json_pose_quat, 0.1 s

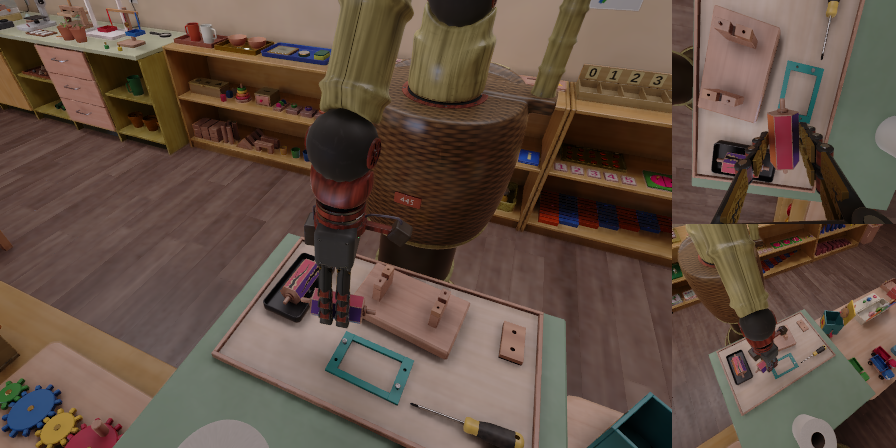R 520 -3 827, 2 -1 -100, 96 27 1, 46. Camera 853 170 1312, -67 -36 -65, -47 88 0
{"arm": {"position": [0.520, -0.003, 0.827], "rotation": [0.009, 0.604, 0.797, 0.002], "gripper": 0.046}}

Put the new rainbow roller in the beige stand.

{"arm": {"position": [0.475, 0.031, 0.837], "rotation": [0.004, 0.655, 0.756, -0.002], "gripper": 0.036}}
